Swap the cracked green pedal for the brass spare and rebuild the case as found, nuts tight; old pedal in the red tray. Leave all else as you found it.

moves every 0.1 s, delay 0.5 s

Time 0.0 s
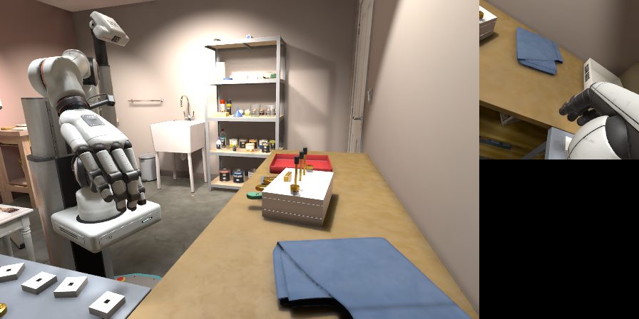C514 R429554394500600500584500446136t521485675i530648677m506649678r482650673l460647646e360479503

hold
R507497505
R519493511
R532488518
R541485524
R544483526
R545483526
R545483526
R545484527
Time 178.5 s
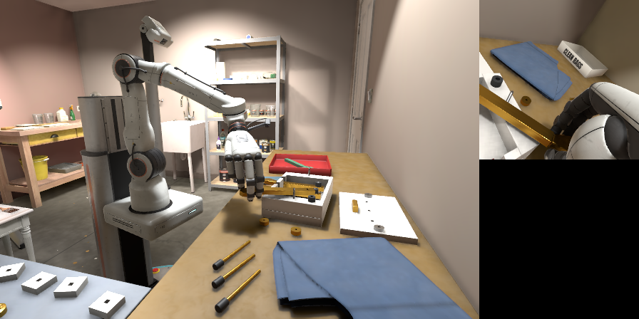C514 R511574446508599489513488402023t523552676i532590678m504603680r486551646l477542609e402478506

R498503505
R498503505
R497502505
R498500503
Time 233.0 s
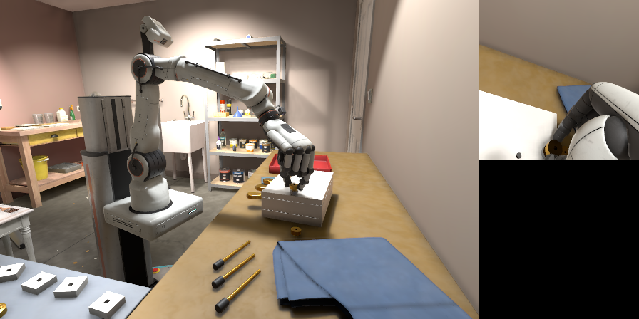C514 R541566441501600500567500425010t521544677i522587678m510564589r485561579l469559572e421479500

R498500501500528502500
R498500501500510502500
hold
hold
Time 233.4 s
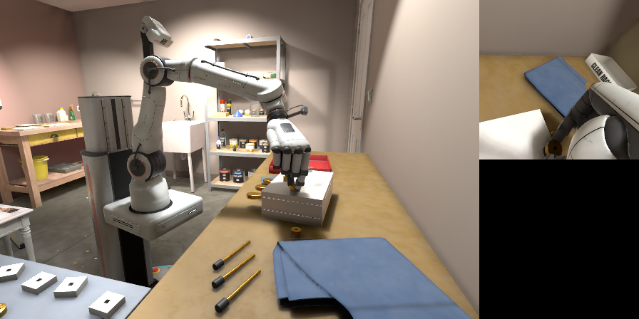C514 R541566441502600500518500402010t521544677i522587678m510564589r485561579l469559572e431481499

Rt500507498i501492498
Rt500501500i500499500
Rt500499500i500501500l500500501
Rt500498500i500501500l500500501
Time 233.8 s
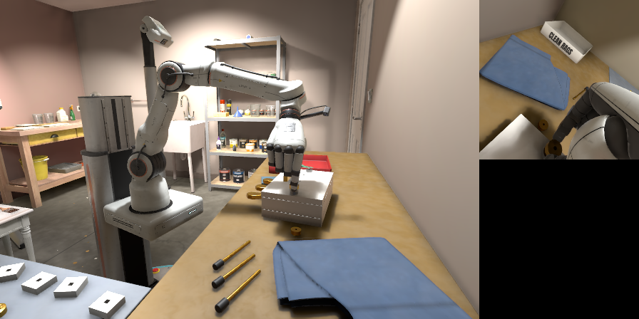C514 R541566441501600499475500403010t521544677i522587678m510564589r485561579l469559572e444485497

Rt500498500i500502500l501500500
Rt500497500i500502500l501500500
R499500500t500493500i499508499m500500503r500499502l500499502
Rt500492500i499510499m499500506r501497509l501496505
Ri500508500m499499507r500499507l501498504
Ri500503500m499498511r500499504l501498507
Rr500500503l501499505
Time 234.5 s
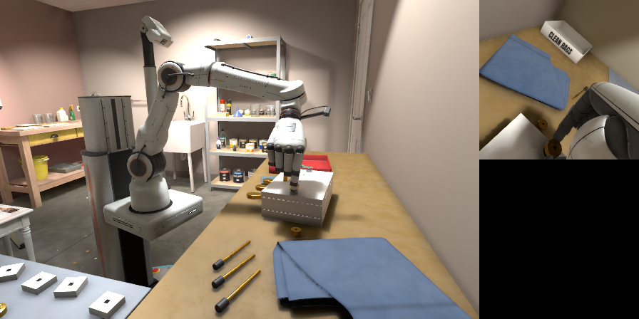C514 R541566441500600499476500403014t522542677i522590679m510564589r485561579l468559573e444486497

Rm500499507l501499506
R497499505r500500503l501500503
R493500516m500501503r500500503l501500502
R491501523r500500503l501500501
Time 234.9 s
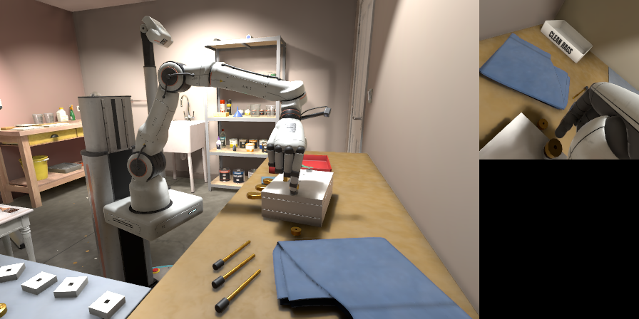C514 R541566441500600500476500403026t521534677i521599678m509563595r486558586l469556577e444486497

R492500521
R497500518i500495500r500499502
R503499517501500500500i500494500
R508500514i501493499
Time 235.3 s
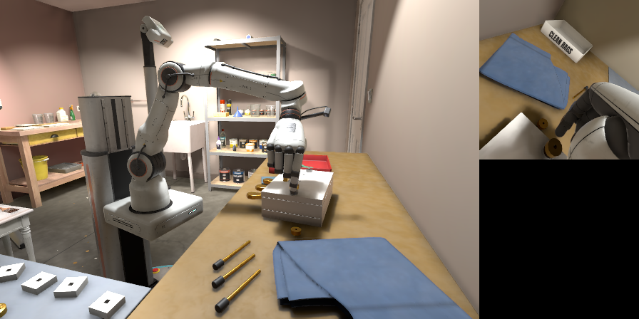C514 R541566442500600500476500403026t521533677i522600678m509561604r486558589l470555583e444485497

R513500510i501493499
R516500505
R517500499t500501500
R515499493i500501500
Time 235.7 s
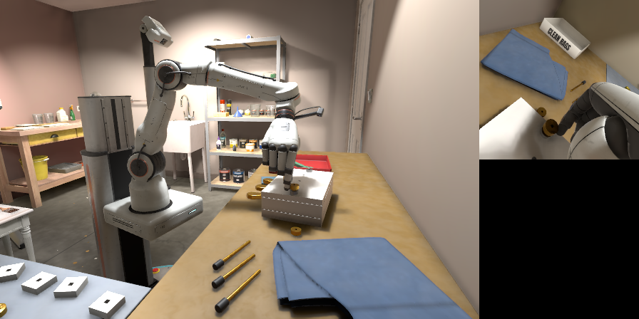C514 R538567451501600499475499403028t521533677i521604679m509562605r486558592l470555584e440484500

R511499487i500502500
R505499484i500503500
R499499483i499502500
R493499484
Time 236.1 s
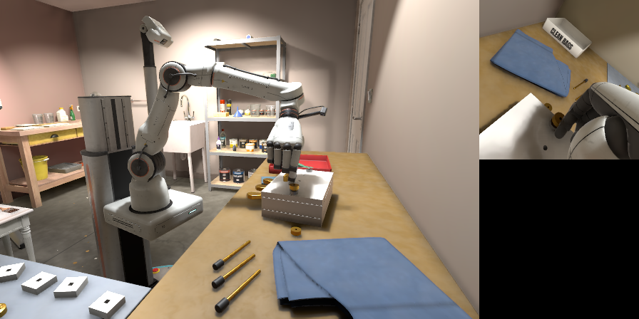C514 R543567456500600500475500403025t521533677i522596678m509562605r486557593l470555584e445486501

R488499486i499504501
R483499490i498506501
R479499496i497506501
R480500503
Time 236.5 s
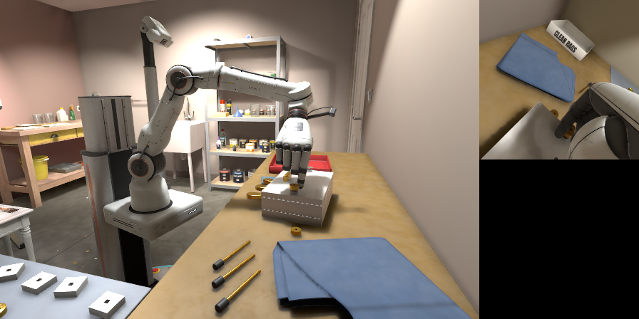C514 R549567451500600500475500403024t521534677i522596678m509562606r486557593l470555584e450489499

R483500509i499497500
R487500514i499495499
R492500517i500494499
R499500517i500493499
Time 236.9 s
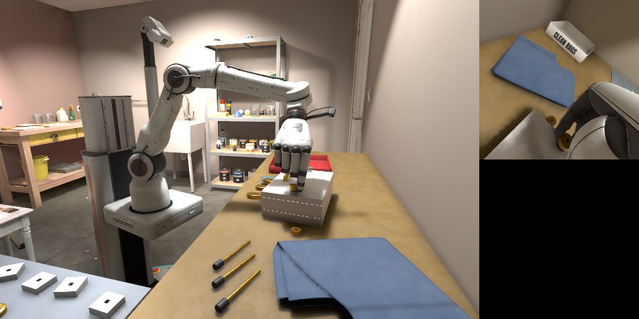C514 R546567445501600500476500403027t521534677i522601679m509562606r486557593l470555584e447487497

R504499516i501493499
R510499513
R514499509i501494499
R517500503
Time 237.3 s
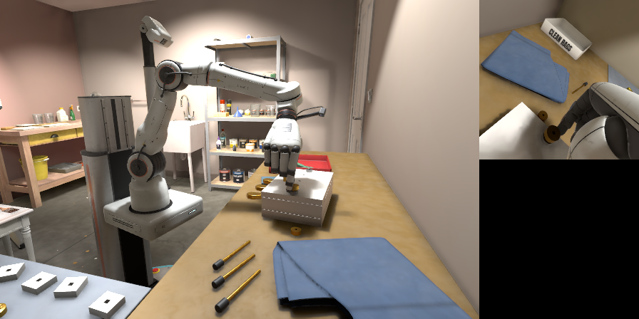C514 R539567448501600500476500403028t521534677i520604679m509562606r486557593l470555584e441484499

R516500496
R513499491i500501500
R508499486i500503501
R503499483
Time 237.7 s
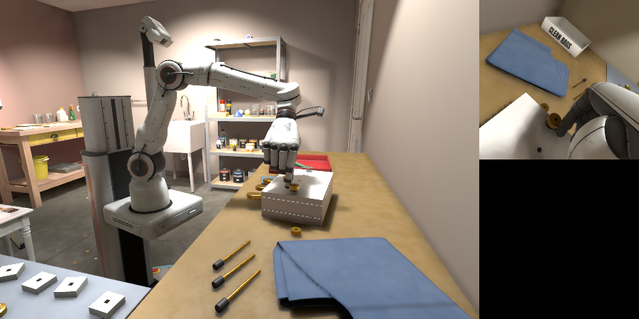C514 R540567454501600500475500403025t521534677i521599678m509562605r486557593l470555584e442485501

R497499483
R491499485i499503500
R485499488i499504500
R482499493
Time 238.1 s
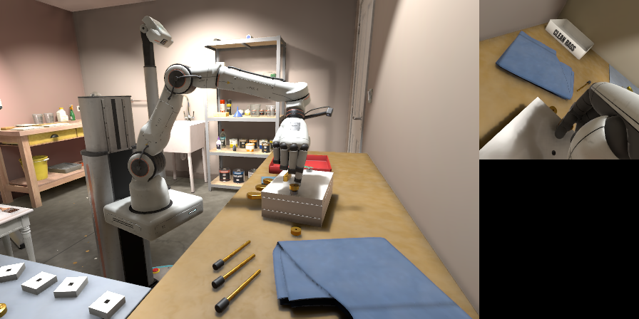C514 R547567454500600500475500403024t521534677i521597677m509562605r486557593l470555584e449488500

R479499499
R481500506i498500500
R484500511
R489500515i499495500
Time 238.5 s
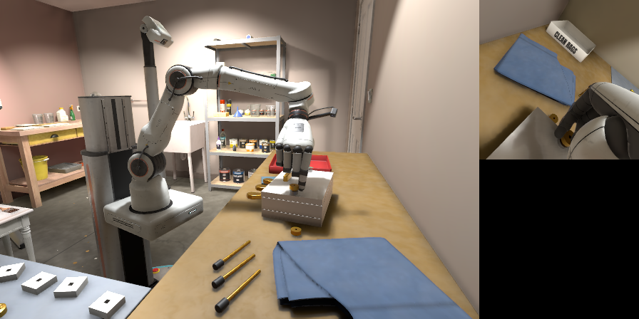C514 R548567447500600500476500403024t521534677i523596678m509562605r486557593l470555584e449488498

R495500518i500492499
R501500519i501489499
R507500517i502488498
R514500513i502487498
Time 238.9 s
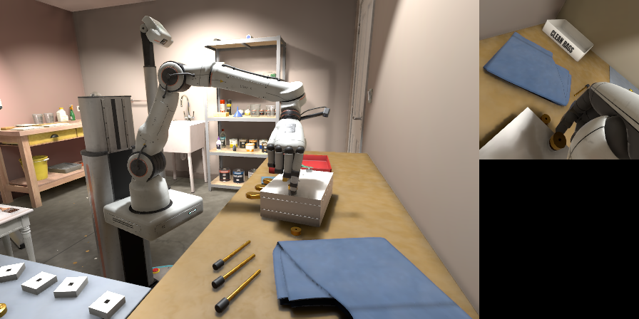C514 R541567445501600500476500403028t521534677i521605679m509562606r486557593l470555584e443485498

R519500507i502487498
R520500502
R522499499i500501501
R520499493i500504501
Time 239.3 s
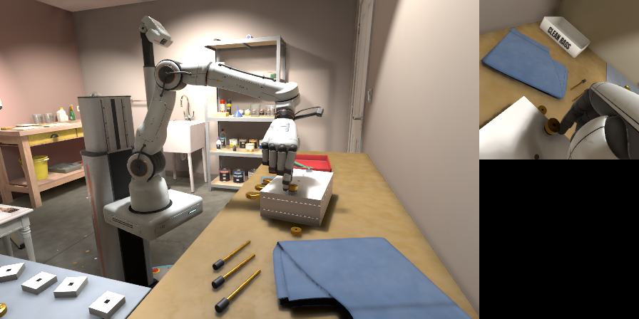C514 R538567452500600500475500403029t521534677i519607679m509562606r486557593l470555584e441484500

R512500483i500505501
R501499475
R492499474
R482497479
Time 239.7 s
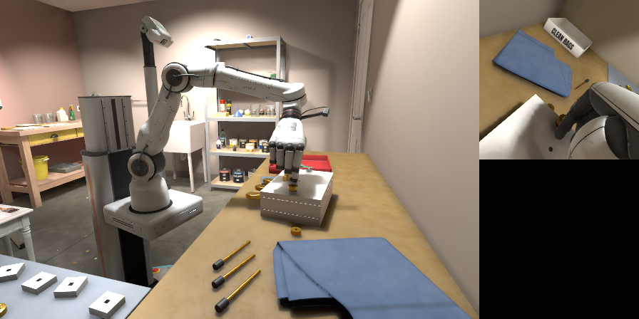C514 R545567455500600500475500403023t521534677i522594677m509562605r486557593l470555584e447487500

R472495485
R471495490
R484496495
R496499499
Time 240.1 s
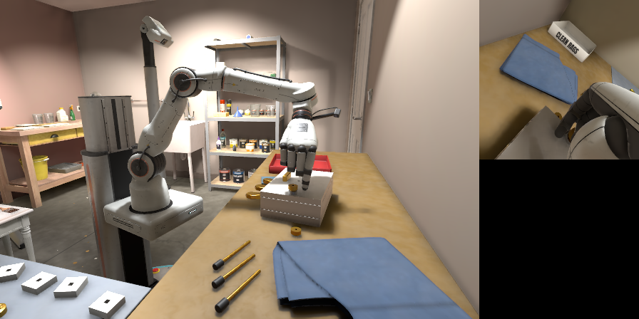C514 R551568449500600500475500403025t521534677i522598678m509562606r486557593l470555584e453490498

hold
R499499500
R496500504500497500500
R489502515500489500500
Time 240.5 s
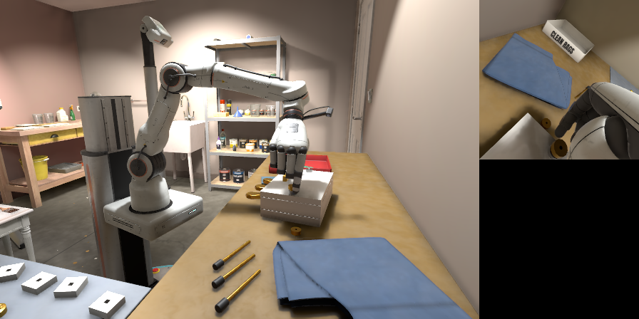C514 R542566442501600500476501403025t521534677i522599678m509562606r486557593l470555584e445486497

R485502521500483500500
R484500519500482500500
R488500516500481500500
R493500516500481499500i500494499
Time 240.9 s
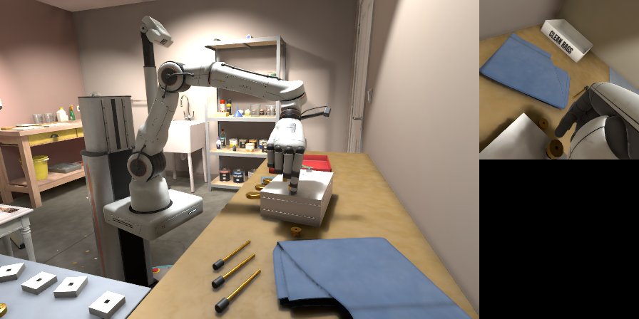C514 R541566441501600500476500403025t521534677i522599678m509562606r486557593l470555584e444486497

R498499515501481499500i501493499
R502499513501480500500i501493499
R507499509500480500500
R509499504500481500500
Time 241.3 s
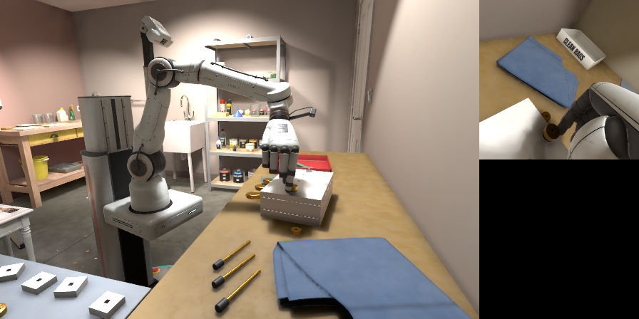C514 R536567448500600500496500400028t521534677i521604679m509562606r486557593l470555584e433481500

R508499498501481499500i500501501
R508499492501481499500i500502501
R506499487501482499500i499502500
R503499483500482499500
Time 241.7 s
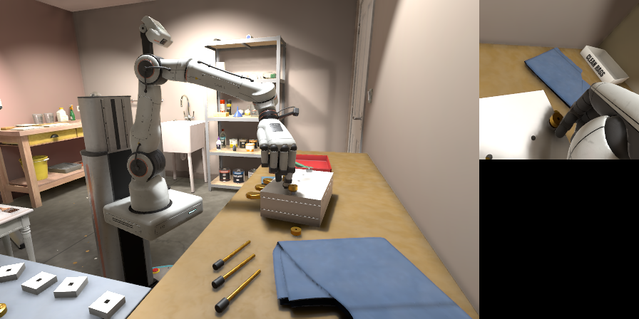C514 R534567454500600500525500403024t521534677i521597677m509562605r486557593l470555584e422479502

R499498481500481499500
R494498480501481499500
R490499479500482499500i499502501
R485499480500483499500i499501500
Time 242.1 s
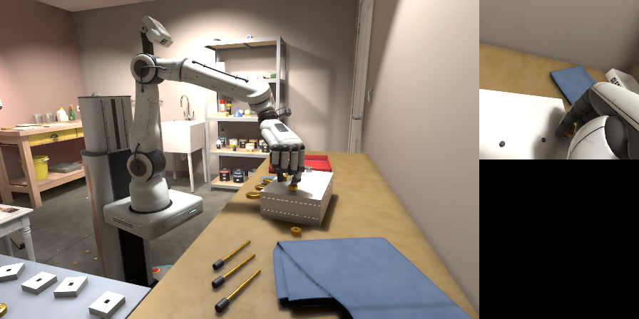C514 R539567454499600500552500415025t521534677i522598678m509562605r486557593l470555584e419478502

R481499482500483499500i499497500
R479500482500483499500i500495499
R478500485501483499500i500493499
R478499494501483500500
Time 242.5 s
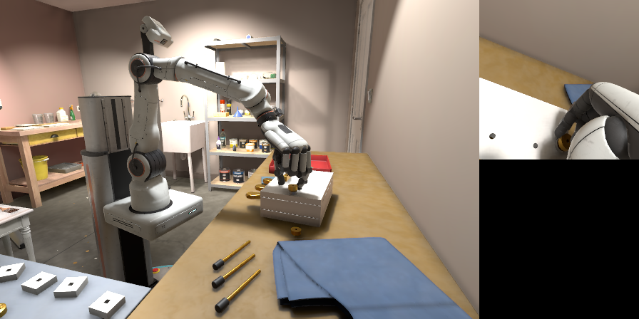C514 R539567447499600500574501433025t521534677i522599678m509562606r486557593l470555584e418478501

R479498504500482500500i500499500
R483499512500481500500
R489499515501481500500
R497500517501482500500
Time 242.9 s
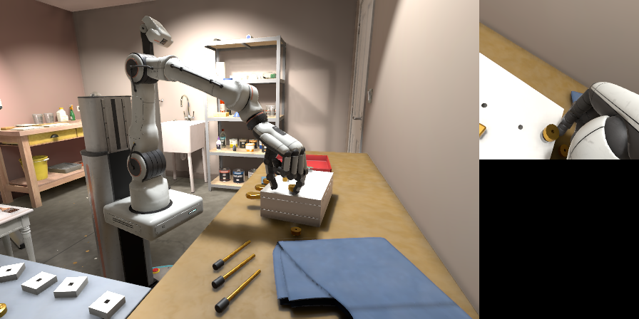C514 R532568439500600499590500456027t521534677i521602679m509562606r486557593l470555584e414478501

R505500517501481500500
R513500514501481501500
R519500508501481501500
R522500501501482500500
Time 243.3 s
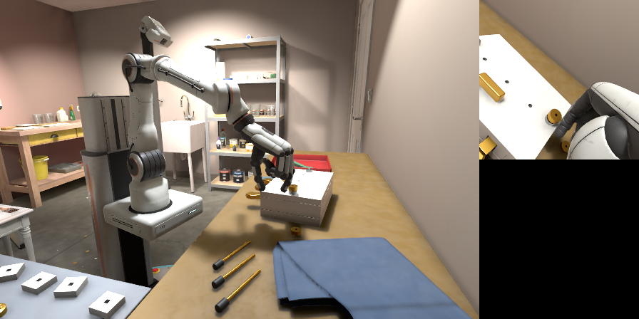C514 R524567440501600499598499482025t521534677i522599678m509562605r486557593l470555584e411477502

R524500494501484500500
R526500486501491500500
R523500482
R513500489
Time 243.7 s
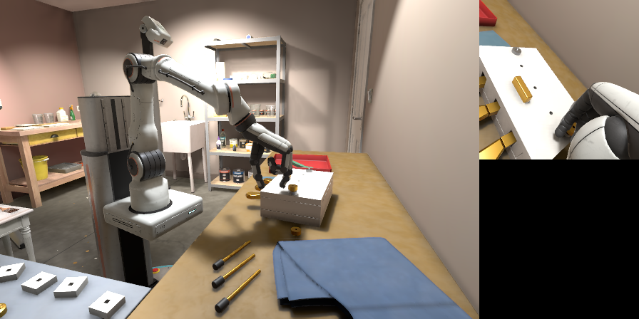C514 R526567447501600499599499510025t521534677i522599678m509562605r486557593l470555584e414478500

hold
hold
hold
R499499499t500505500i500496500
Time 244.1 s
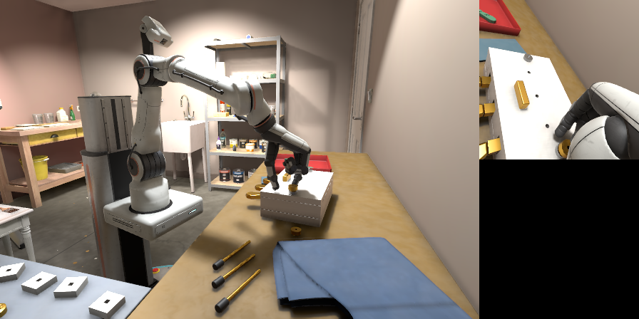C514 R537567445500600499595500532025t521534677i522599678m509562605r486557593l470555584e427481490

Rt500506500i500495500
Rt500506500i500495500
Rt500505500i500495500
Rt500505500i500495500
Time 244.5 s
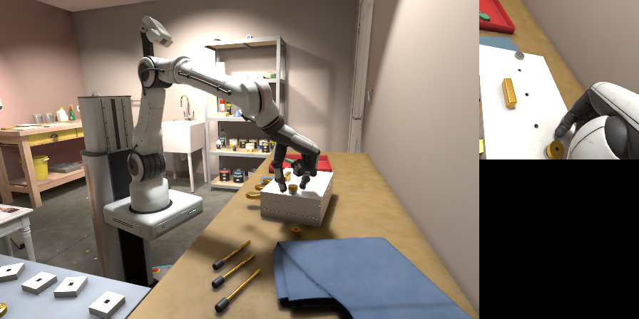C514 R541568442500600500595500532025t521534677i522599678m509562605r486557593l470555584e430482487

Rt500505500i500494500
Rt500500499i500494500
Rt500499499i500494500
Ri500497500
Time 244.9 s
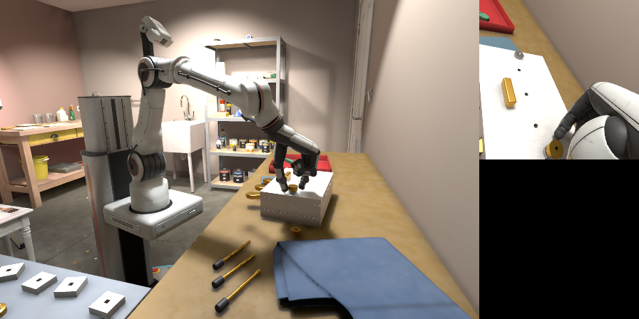C514 R541568442500600500595500532018t522540677i522595678m509562605r486557593l470555584e430482487

Rt500510498i500494498m500500499
Rt501519496i502486495m500499495r500500496l500501497
Rt502526493i503479492l501500496
R499499500500503500500m500500495r500500496l501501496
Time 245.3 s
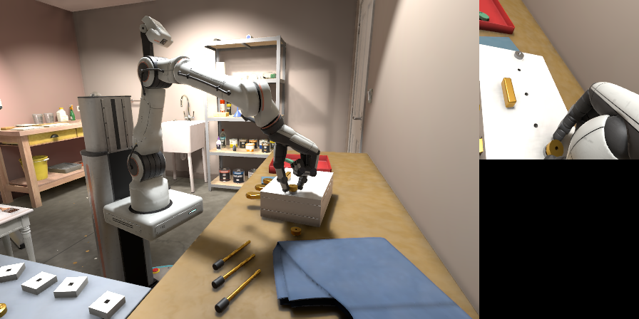C514 R540568442500600500595500532012t522542677i522589678m509562606r486557593l470555584e430482487

R499499501500512500500i504479493m500500495r500500496l501501496
R499499501500520500500r500500496
R499499500499523500500m500500496r500501496l500501497
R499499500499524500500i503479492m500500496r500501496l500501497
R499499500499524500500
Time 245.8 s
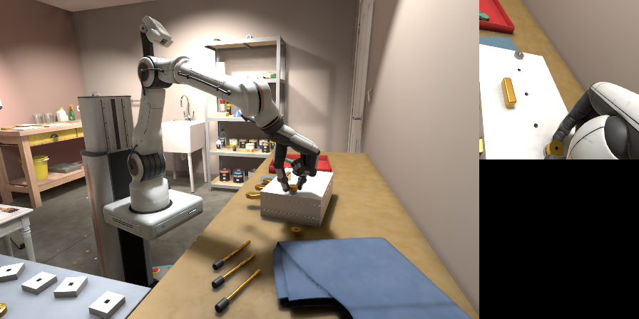C514 R540568442500600500595500532009t522544677i522586678m509562602r486557590l470556582e430482487

R499499500499523500500t504523493m500500496r499501496l500501497
R499499500499523500500t505523493m500500496l500501497
R499499501499523500500
R499499501499522500500m500501497r500502498l500501499
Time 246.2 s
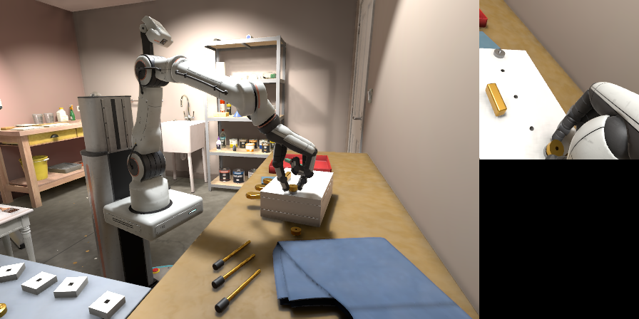C514 R540568442500600500600500507009t520544676i523586678m509562597r486557586l470557577e426480492

R499499501499522500500
R499499501499523500500
R499499500499523500500
R499499500499523501500
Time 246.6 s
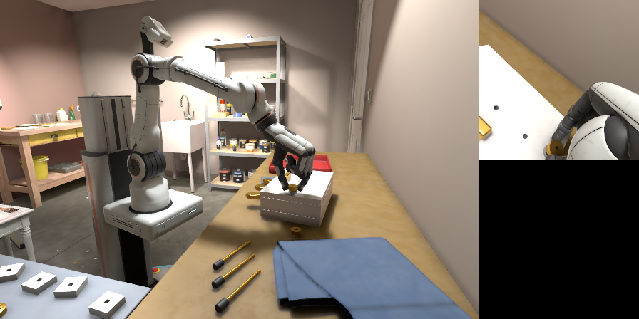C514 R541568441500600501596500471009t520544676i523586678m509562592r486559581l469558574e421479497

R499499501499524501500
R499498500499524501500
R499498500499524501500t506523493m500501500r499501499
R499499500500524501500
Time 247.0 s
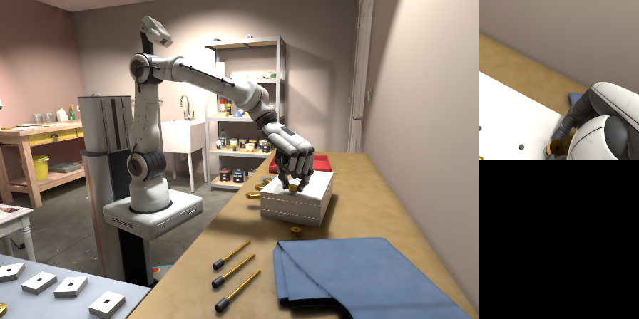C514 R541568441501600501580500440009t520545676i523587678m509563589r486560580l469559572e420478499

R499499501500524501500
R499499501500524501500
R499498501500524501500
R499498501500524501500
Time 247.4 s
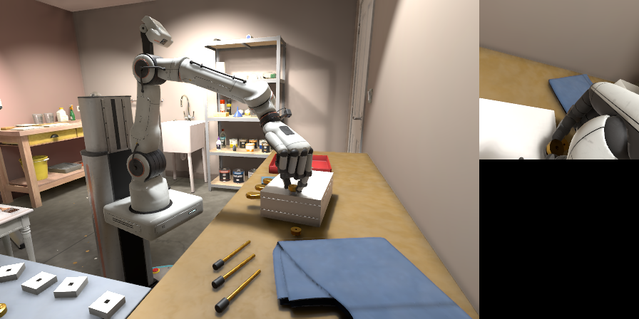C514 R541568441501600500554499416009t520545676i523587678m509563589r486560580l469559572e423479500

R499499501500524501500
R499499501500524501500
R499499501500523501500
R499499501500524501500
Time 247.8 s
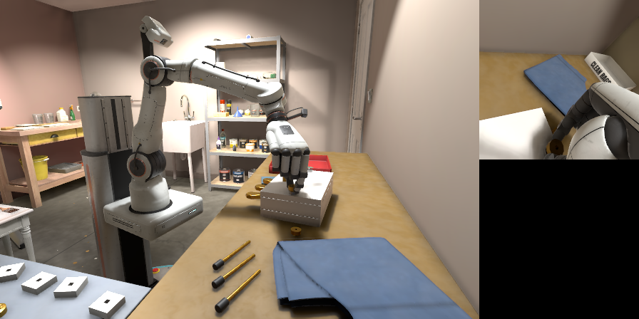C514 R540568441501600500521500402009t522545676i523587678m509564589r485561579l469560572e430481499

R498499501501524501500
R498499501501523501500
R499499501501522501500
R499499501501514501500
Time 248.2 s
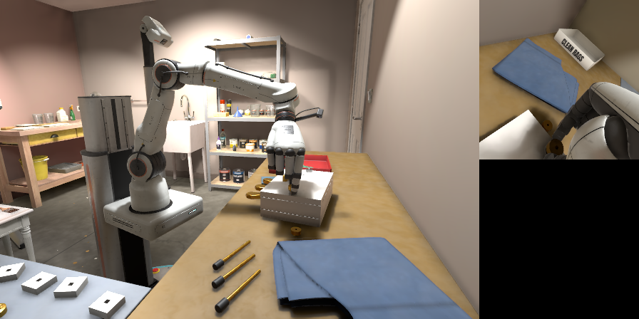C514 R540568441501600499485500401009t522545676i523587678m509564589r485561579l469560572e440484498

R499499501501505500500
hold
hold
Rt503516496i502483495
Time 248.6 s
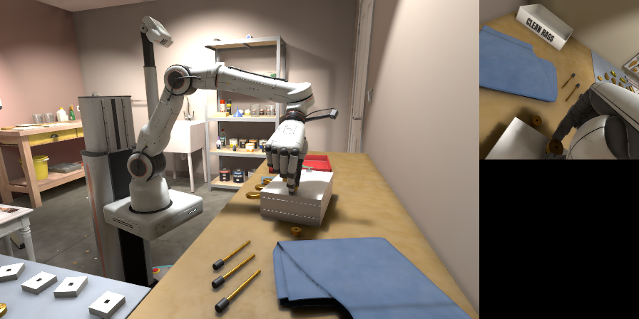C514 R540568441501600499451500413009t523545676i523587678m509564589r485561579l469560572e451489495

Rt501506499i501494499
Rt500499500i500501500
Rt500499500
Rt500498499i500501499
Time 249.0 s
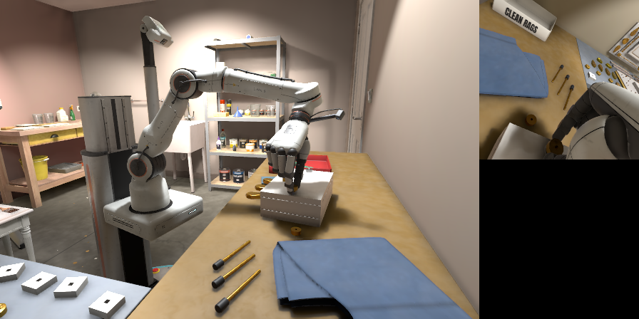C514 R540568441501600499441500419009t523545676i523588678m509564589r485561579l469560572e455492494

R498499500t500498500i500501500
Rt500494500i500505500m500499502r500499502l500499502
Rt500491500i499510499m500499508l500500504
Rt499492500i498508499m500499508r500497509l500498505
Ri499504500m500500509r500498506l502497508
R499499500500497500500m500499508
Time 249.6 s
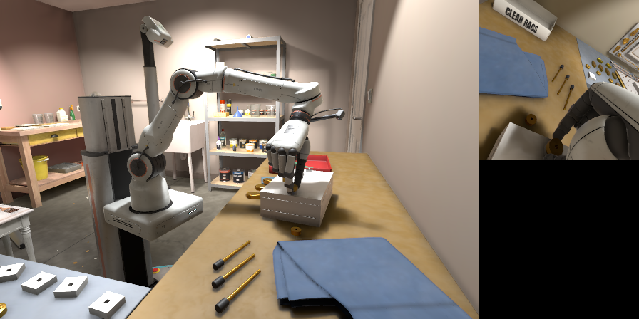C514 R540568441501600500441500419012t523544677i523590678m509564589r485561579l469560572e455492494

R499499499500482500500m500500503r500500503l501500504
R499499499500465500500m500500503l500500503
R498498500500457500500m500500503r500500503
R499498501500455499500r500500503
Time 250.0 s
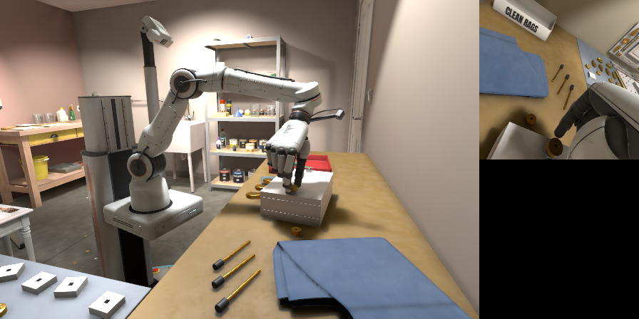C514 R540568442501600500441500419024t522535676i522599678m509563596r485559583l468559576e455492494

R499498500500453499500r500500503l501499501
R499498500500454498500r500500503
R498498500500459498500
R498498501500465498500
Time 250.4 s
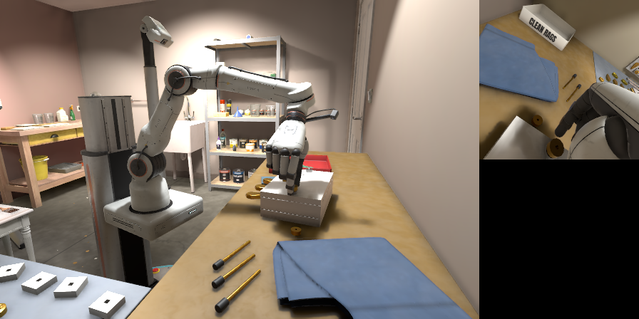C514 R540568441500600500465500406026t522534676i522600678m509562602r485558589l469556583e447487496

R499498501500468498500
R499498500500472498500
R499498499500476498500
R499499499501478499500
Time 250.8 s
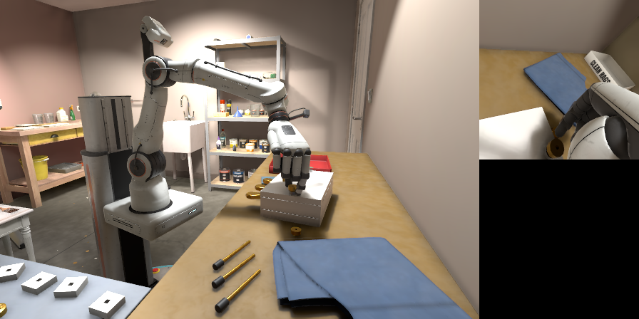C514 R541568441499600500533501406026t522534676i522600678m509562605r486558593l470555585e429480499

R499499499501479499500
R499499499500487499500
hold
hold
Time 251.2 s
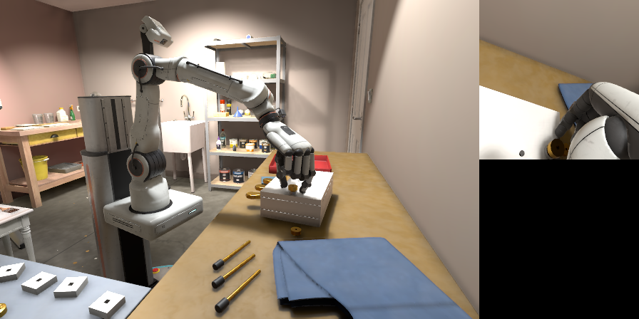C514 R541568442499600499573500432026t522534676i522600678m509562605r486558594l470555585e421478500

R499499500501500499500
hold
hold
Rt500502500i500497500
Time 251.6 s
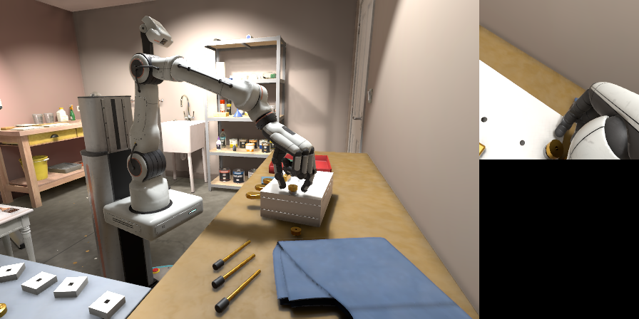C514 R541567441500600499589500455026t522534676i522600678m509562605r486558594l470555585e420478499

Rt500505500i500495500
hold
Rt499504500i499495500
Rt499503500i499495500
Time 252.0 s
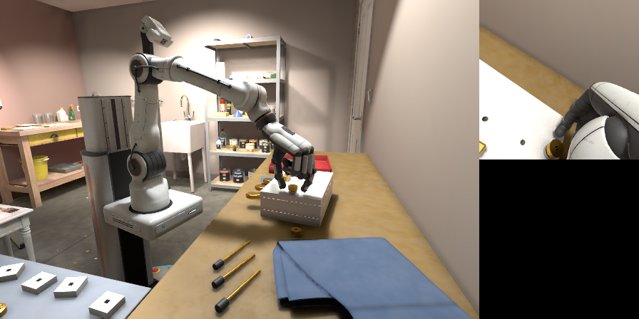C514 R540567442500600500590499456026t522534676i522600678m509562605r486558594l470555585e420478499

Rt500503500i500494500
Rt500504500i500494500
Rt500504500i500494500
Rt500504500i500499499
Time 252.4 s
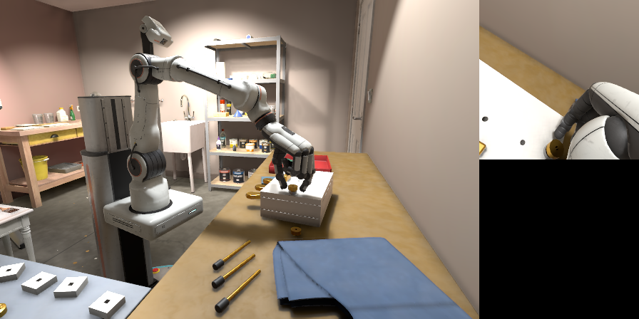C514 R540567442501600500590499456019t522538676i522595678m509562605r486558594l470555585e420478499

Rt500502499i501494498
Rt501510497i502486496m500500497r500500497l500501497
Rt502518494i504478493m500499495r500500496l501501496
R499499500500502500500t502521493i504476492r500500496
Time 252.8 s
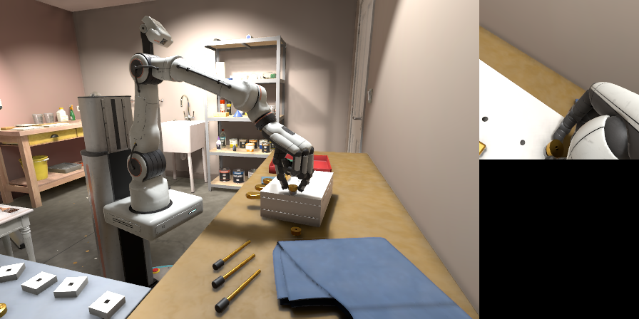C514 R541567441501600500590499456013t521542677i521590679m509562605r486558594l470555585e420478499

R499499501500510500500t502521494m500500495r500500496l501501496
R499499501500518500500m500500495r500500496
R498499500500522500500r500501496l501501497
R498499500500523500500t505520494m500500496r500501496l500501497
R498499500499523501500m500500496r500501496l500501497
